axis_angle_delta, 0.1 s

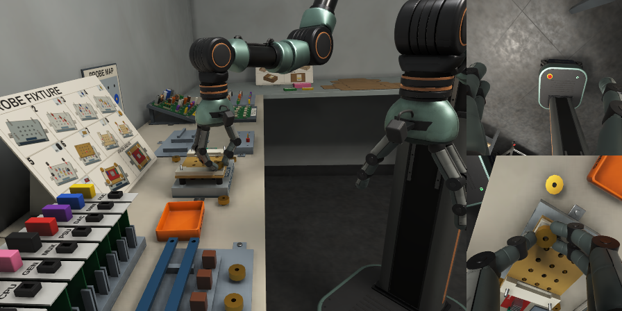R 558 -206 81, 0 0 -100, 99 -16 0, 15, tips 0 -17 145, 12 15 146, -12 16 146. L 484 182 114, 0 0 -100, 0 -100 0, 126, tips 0 75 145, 12 -74 147, -12 -74 147. Base. Camera 941 367 348, -56 -75 -35, -79 61 -5

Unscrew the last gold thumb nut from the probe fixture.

right position: 0.0 -0.1 0.1; rotation: 0.00 0.00 1.00 29.0; gripper: 0.0; thumb: 0.0 1.9 -0.8; index: 0.0 -1.5 -0.6; middle: 0.0 -1.6 -0.6
left position: 0.0 0.0 0.0; rotation: -0.25 -0.97 0.04 0.1
base: 0.0 0.0 0.0
